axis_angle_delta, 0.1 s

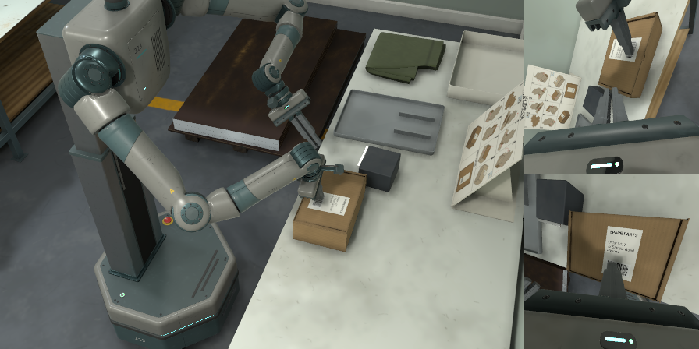R 651 -20 898, 7 37 -93, 2 -93 -37, 0. L 600 114 986, 69 -18 -71, -70 -41 -58, 6. Base. Camera 981 -1274 2290, -27 65 -71, 94 34 -4

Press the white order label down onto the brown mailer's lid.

right position: 0.0 0.1 1.9; rotation: 0.59 0.71 0.40 0.1
left position: 0.0 0.0 0.0; gripper: 0.8
base: 0.0 0.0 0.0
